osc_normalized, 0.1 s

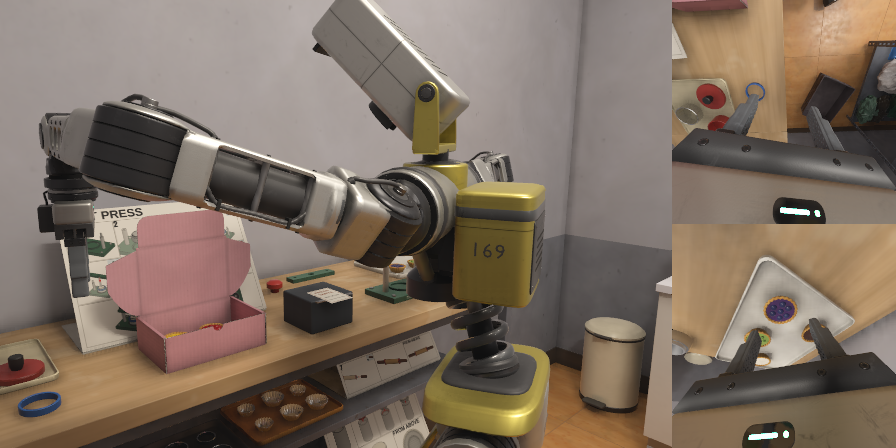R 341 -654 75, 14 -31 -94, 91 41 0, 68. L 461 342 220, 0 0 -100, -78 63 0, 68. Base. Camera -198 823 434, 45 -88 -18, -89 -45 0

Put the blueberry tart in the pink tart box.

[-0.002, 0.002, -0.062, 0.000, 0.000, 0.000, -0.23, 0.000, 0.000, 0.000, 0.000, 0.000, 0.000, -0.24, 0.000, 0.000, 0.000]
